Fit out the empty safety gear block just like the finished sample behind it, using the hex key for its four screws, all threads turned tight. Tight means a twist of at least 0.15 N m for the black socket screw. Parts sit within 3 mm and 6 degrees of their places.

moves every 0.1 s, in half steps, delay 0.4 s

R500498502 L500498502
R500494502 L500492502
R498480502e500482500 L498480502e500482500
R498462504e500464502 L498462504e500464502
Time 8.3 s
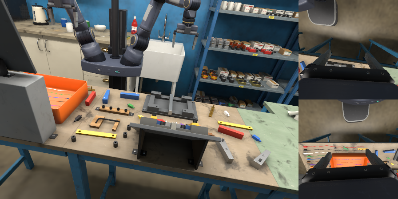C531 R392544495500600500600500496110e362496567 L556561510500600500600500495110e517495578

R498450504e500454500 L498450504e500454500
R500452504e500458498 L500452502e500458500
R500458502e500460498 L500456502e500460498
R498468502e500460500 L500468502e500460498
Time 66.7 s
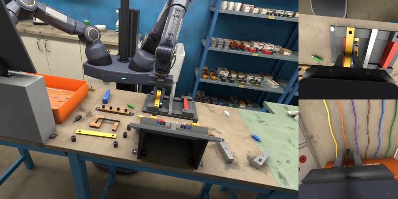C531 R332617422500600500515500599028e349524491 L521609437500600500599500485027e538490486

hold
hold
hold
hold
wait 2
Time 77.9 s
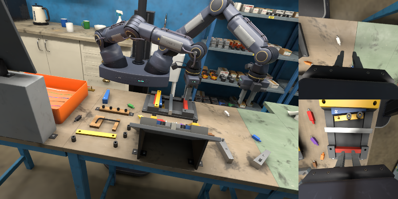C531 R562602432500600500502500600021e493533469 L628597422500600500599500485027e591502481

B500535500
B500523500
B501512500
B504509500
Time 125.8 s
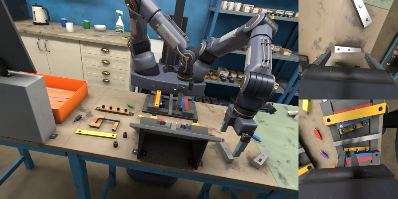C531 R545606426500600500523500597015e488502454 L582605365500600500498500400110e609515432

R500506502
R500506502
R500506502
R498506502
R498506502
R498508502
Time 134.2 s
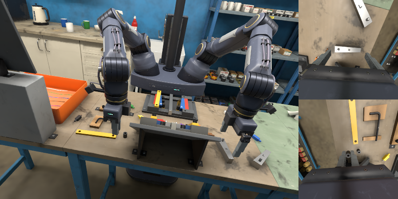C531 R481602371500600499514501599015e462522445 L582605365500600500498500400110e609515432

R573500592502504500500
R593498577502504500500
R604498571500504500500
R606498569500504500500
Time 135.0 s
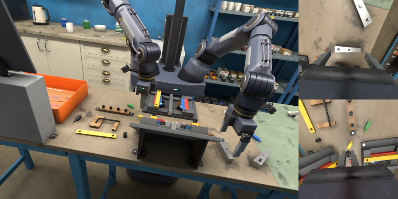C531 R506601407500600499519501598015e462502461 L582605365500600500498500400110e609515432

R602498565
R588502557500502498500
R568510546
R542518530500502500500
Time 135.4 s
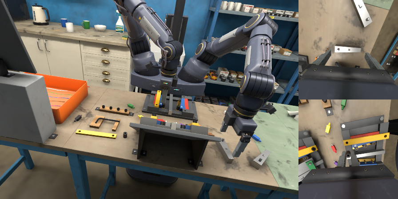C531 R531600424500600500523500597015e477498460 L582605365500600500498500400110e609515432

R518522514500502500500
R504518506
R498512504
R498506502
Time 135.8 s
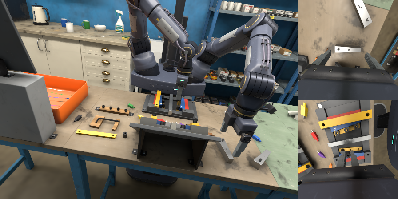C531 R546602433500600500524500597015e487497459 L582605365500600500498500400110e609515432

hold
hold
hold
hold
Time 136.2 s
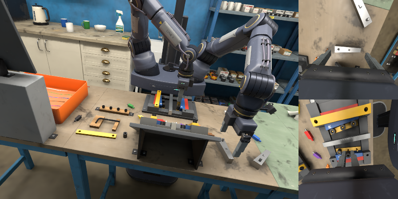C531 R548606434500600500525500597015e490499457 L582605365500600500498500400110e609515432

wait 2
R498500502
R498504502500498500500e496508492
R500506502
R500506502
R500506502
R498506504
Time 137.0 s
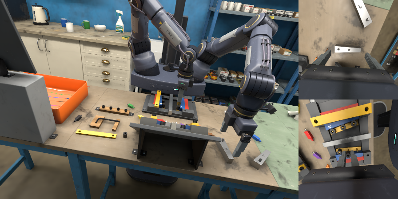C531 R548606434500600500525500597015e490499457 L582605365500600500498500400110e609515432

R498506502
R498508502
R500508502
R500508502
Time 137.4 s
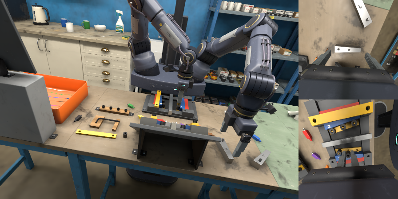C531 R548608434500600500524500597015e490500456 L582605365500600500498500400110e609515432

R498508502
R498510502
R498510502
R498510502
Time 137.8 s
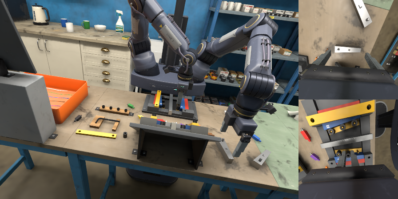C531 R548610434500600500524500597015e491501455 L582605365500600500498500400110e609515432

R498508502
hold
hold
R498500502500500500510
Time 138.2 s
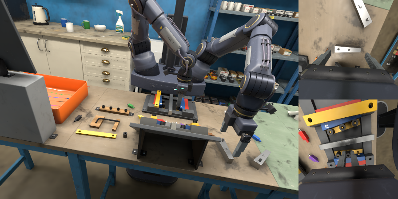C531 R548612434500600500524500597015e492502454 L582605365500600500498500400110e609515432

R498500502500500500505
hold
hold
hold
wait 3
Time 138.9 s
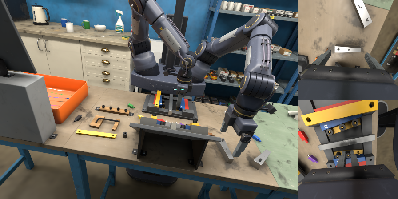C531 R547613434500600500524500597021e492502454 L582605365500600500498500400110e609515432

R500492502
R500482502
R498466502
R496448500
R482444490500500498508
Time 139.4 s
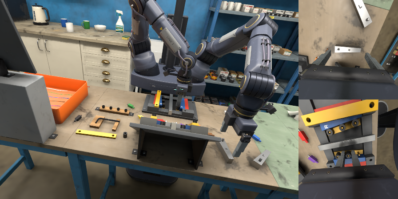C531 R547612434500600500524500597020e492502454 L582605365500600500498500400110e609515432

R458452474498502496500
R432470456498504492500
R408486441498504490500
R398498431498504488500
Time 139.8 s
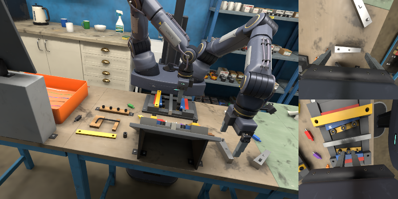C531 R546603433501600500524500597020e487498458 L582604365500600500498500400110e609515432

R392500429496504488500
R392498427496504490500
R394498429496504490500
R394498429496504488500
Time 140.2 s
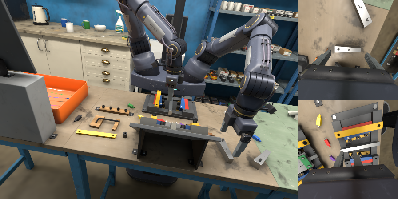C531 R528599420508600498527500596028e471498462 L582605365500600500498500400110e609515432

R394498427496504488500
R403500421496504490500e450546486
R421500411496504490500e462556472
R443506408496504490500
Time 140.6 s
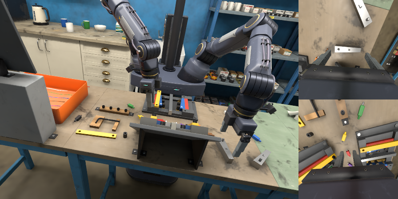C531 R508599406515599496529500596028e460501463 L582605365500600500498500400110e609515432

R473514420496504492500
R490524442
R500530472498502498500
R502528494
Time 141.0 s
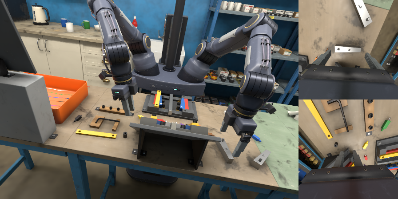C531 R487599385524597492532499595028e448513459 L582604365500600500498500400110e609515432

R500520502
R500510502
hold
hold
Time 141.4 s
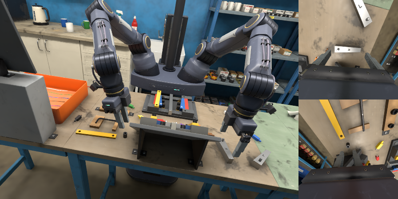C531 R486605377527596491534499594028e449521453 L582605365500600500498500400110e609515432

hold
hold
hold
hold
hold
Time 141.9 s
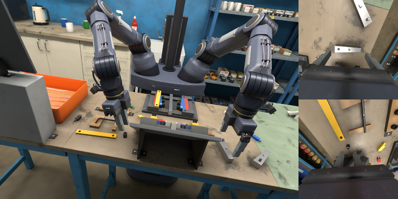C531 R486607377527596491534500594028e449521453 L582604365500600500498500400110e609515432

R502498502
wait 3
R502512502
R504524502
R504534502
R502536502
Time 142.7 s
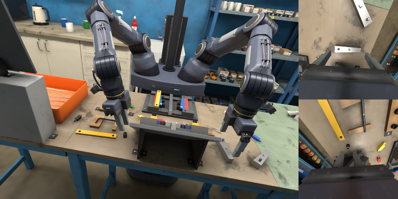C531 R486607377527596491534500594028e449521453 L582604365500600500498500400110e609515432

R500534502
R500524502
R500512502
hold
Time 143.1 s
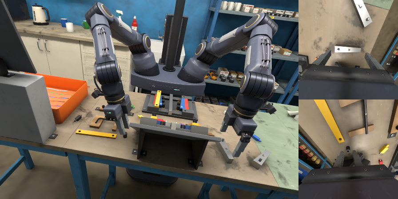C531 R487614377527596491534500594028e449524451 L582605365500600500498500400110e609515432

hold
R500498502498500502472
hold
R500498502500500500500
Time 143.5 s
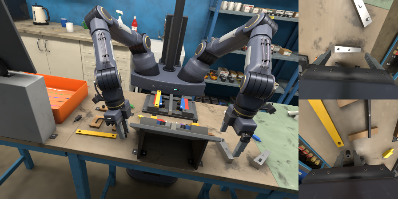C531 R487617377527596491534500594028e449526450 L582604365500600500498500400110e609515432

hold
R500498502
hold
hold
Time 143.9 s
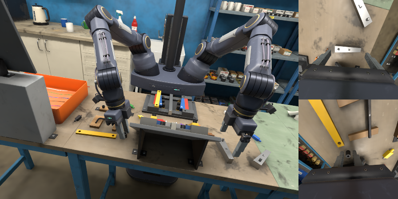C531 R487617377526596490534500594020e449526450 L582604365500600500498500400110e609515432

hold
R500488502
R500476502
R500456502
R500440504
R502438516
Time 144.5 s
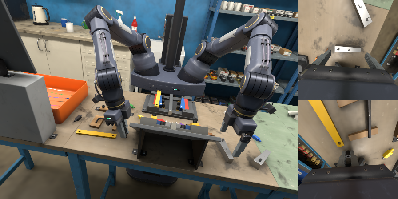C531 R487617377526596491534500594014e449525450 L582605365500600500498500400110e609515432

R506444532500498500500
R516462562
R529478586500496500500
R553492596
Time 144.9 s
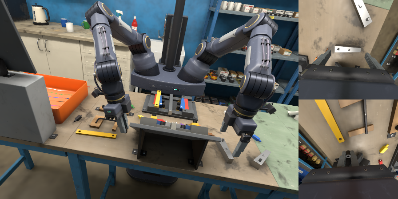C531 R487607377526596490534500594014e449519454 L582605365500600500498500400110e609515432

R575496591502496500500e510464530
R591498587502496500500e520468518
R597498585500496500500
R599498583500496498500
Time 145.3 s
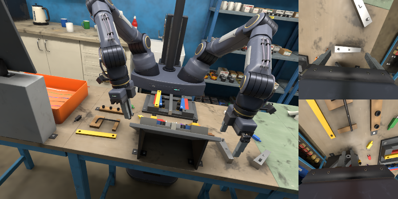C531 R490601389526596490532501595014e448511461 L582604365500600500498500400110e609515432

R597498581500496498500
R597498581502496500500
R597498581502494500500
R599498583
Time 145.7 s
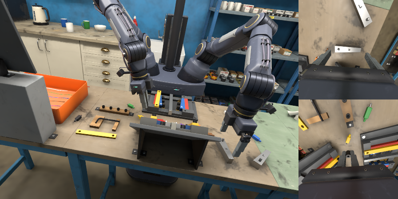C531 R508600408526596491530501595014e453503467 L582604365500600500498500400110e609515432

R595498579500496498500
R582502571
R564510558500496500500
R538518536
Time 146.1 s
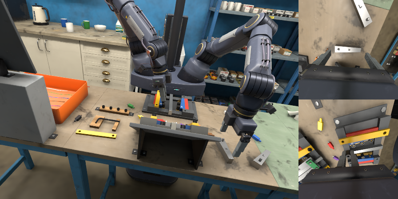C531 R529600425526596492527500596014e463497467 L582605365500600500498500400110e609515432

R520522518
R504518506
R500512502
hold
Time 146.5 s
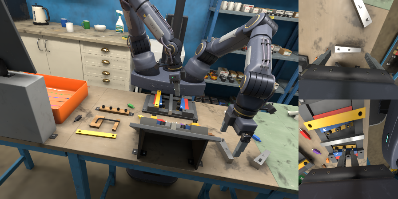C531 R547601440527596493524500597014e477493466 L582604365500600500498500400110e609515432

hold
hold
hold
hold
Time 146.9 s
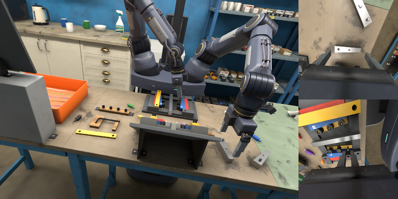C531 R550605442527596493524500597014e481494464 L582605365500600500498500400110e609515432

hold
hold
hold
hold
R498500502
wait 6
R500500502
R500504502
R500506502
R498506504
R498506504
R498506502
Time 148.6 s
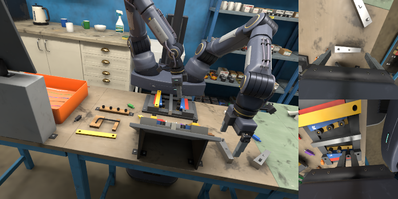C531 R550606442527596493524500597014e481494464 L582605365500600500498500400110e609515432

R500506502
R500508502
R500508502
R498508502
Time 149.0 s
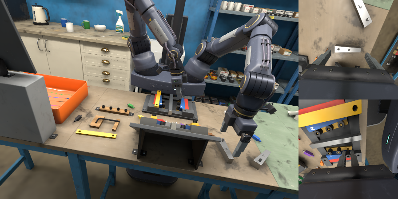C531 R549607442527596493524500597014e482494463 L582605365500600500498500400110e609515432

R498510502
R498510502
R498510502
R498510502
